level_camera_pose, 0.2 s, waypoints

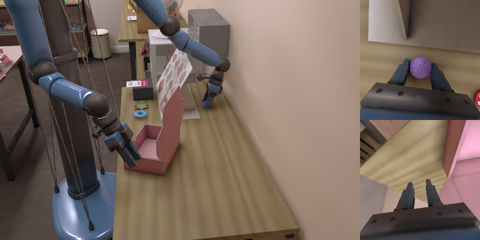R -161 679 920, 48 87 -13, 27 0 96, 30. L 127 791 1556, -34 94 -1, -5 -1 100, 51. Base. Camera 1569, 0 50 87, 100 1 0
R460670480548587487527500596030 L532698639466594499495499600051 B500500500

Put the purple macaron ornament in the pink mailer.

L532698639467594499495499600048
